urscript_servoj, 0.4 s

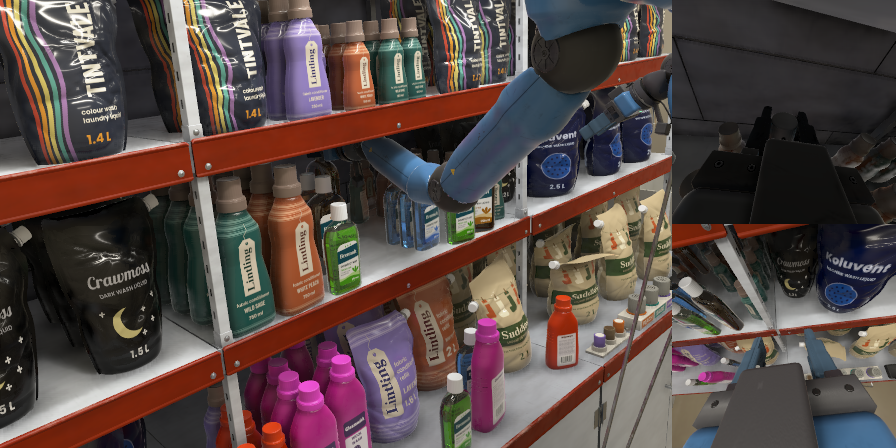R joints 13 16 137 32 -105 -18, 548 -209 568, 72 35 -60, 44 -90 0, 57. L joints 8 44 61 -24 -25 23, 881 366 552, 94 31 -15, 31 -95 0, 35. Torso joints 819. Base. Camera -627 782 810, 92 -27 -28, -31 -95 -8
servoj([0.2322, 0.2812, 2.3850, 0.5529, -1.8272, -0.3088]) # right
rq_move(102) # right
servoj([0.1379, 0.7679, 1.0612, -0.4193, -0.4388, 0.4101]) # left
rq_move(160) # left
set_torso([0.819])
set_base([0.000, 0.000, 0.0000])

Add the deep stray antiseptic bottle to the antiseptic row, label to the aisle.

servoj([0.2342, 0.2794, 2.3878, 0.5547, -1.8278, -0.3091]) # right
servoj([0.1893, 0.5582, 1.4484, 0.0758, -0.5723, -0.0710]) # left
rq_move(188) # left
set_base([0.000, 0.000, -0.0001])
